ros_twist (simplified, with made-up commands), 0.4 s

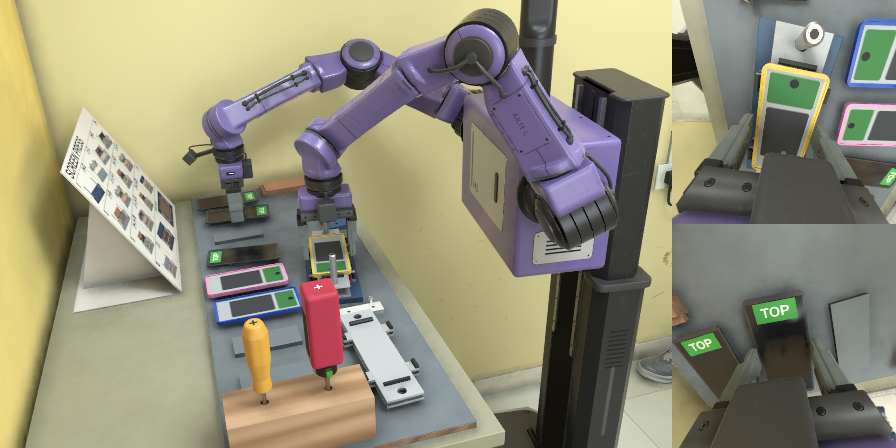R 622 -256 38, 0 0 -100, -3 100 0, 65. L 440 23 63, 0 1 -100, 100 -2 0, 77. Base. Camera 514 1119 662, -7 -89 -45, -99 11 -6

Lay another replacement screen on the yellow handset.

right_twist: {linear: {x: -0.034, y: 0.055, z: 0.162}, angular: {x: 0.00, y: 0.00, z: -0.32}}
right_gripper: {position: 0.061}
left_twist: {linear: {x: -0.010, y: 0.068, z: 0.097}, angular: {x: 0.00, y: 0.00, z: -0.65}}
left_gripper: {position: 0.077}
cmd_vel: {linear: {x: 0.000, y: 0.000}, angular: {z: 0.000}}
